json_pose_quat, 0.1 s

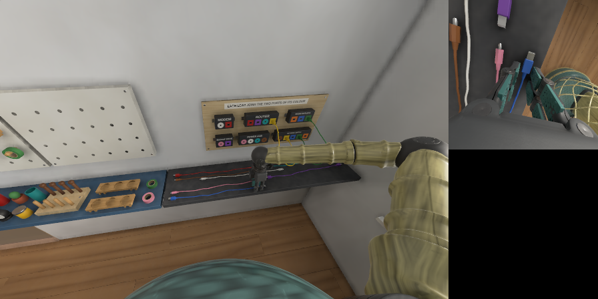R 610 -260 740, 1 -8 -100, -100 -3 0, 24. Base. Camera 134 -12 1434, 76 -10 -65, -13 -99 0
{"arm": {"position": [0.610, -0.260, 0.740], "rotation": [0.026, 0.719, -0.694, 0.029], "gripper": 0.024}, "base": [0.000, 0.000, 0.000]}

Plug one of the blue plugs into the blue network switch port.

{"arm": {"position": [0.610, -0.259, 0.738], "rotation": [0.025, 0.718, -0.694, 0.030]}}
